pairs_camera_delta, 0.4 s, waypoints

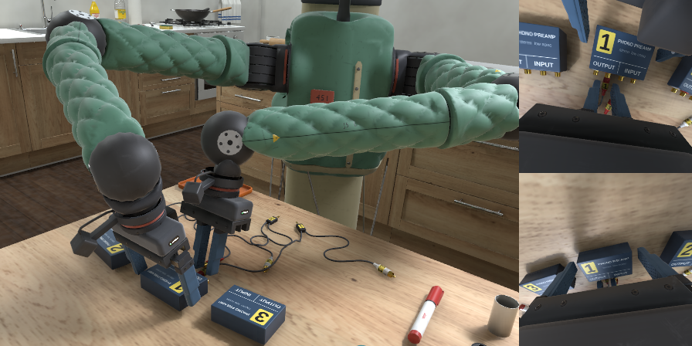R -145 163 695, 12 82 55, -79 -26 56, 110. L -88 148 745, -19 97 17, -79 -26 56, 20. Camera 447, 4 -93 -37

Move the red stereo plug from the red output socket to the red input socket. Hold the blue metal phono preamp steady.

R: position x=+2 y=+11 z=+6 | L: position x=+0 y=+9 z=+2 rotation rx=+0.0 ry=+0.4 rz=+0.1
